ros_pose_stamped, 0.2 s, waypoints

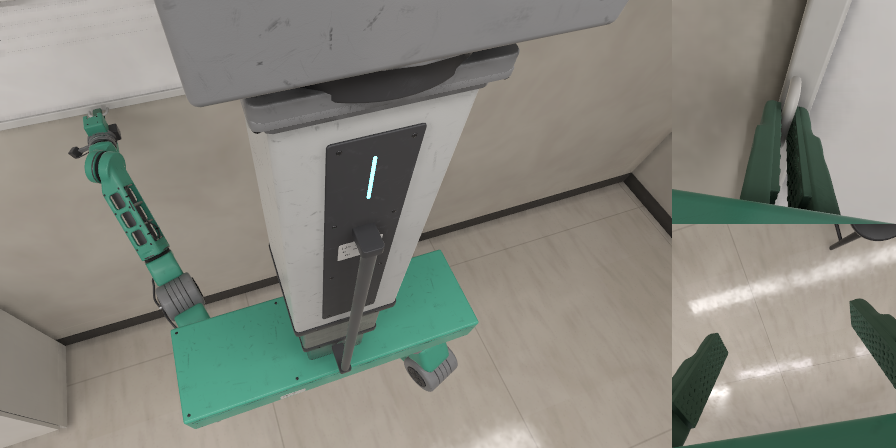R 394 -86 1123, 0 0 -100, 0 -100 0, 104. L 814 416 1531, 99 7 -11, 11 1 99, 8. Base. Camera -261 102 2424, 49 -20 -85, -32 -95 3
right_pose: {position: {x: 0.3936, y: -0.0864, z: 1.1229}, orientation: {x: -1.000, y: 0.000, z: 0.000, w: 0.000}}
right_gripper: {position: 0.1040}
left_pose: {position: {x: 0.8142, y: 0.4155, z: 1.5315}, orientation: {x: 0.506, y: 0.545, z: 0.487, w: 0.457}}
left_gripper: {position: 0.0076}
base: {forward: 0.0000, left: 0.0000, turn_left: 0.000}

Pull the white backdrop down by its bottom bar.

right_pose: {position: {x: 0.3938, y: -0.0864, z: 1.1170}, orientation: {x: -1.000, y: 0.000, z: 0.000, w: 0.000}}
left_pose: {position: {x: 0.8141, y: 0.4156, z: 1.5254}, orientation: {x: 0.507, y: 0.543, z: 0.490, w: 0.455}}
left_gripper: {position: 0.0003}
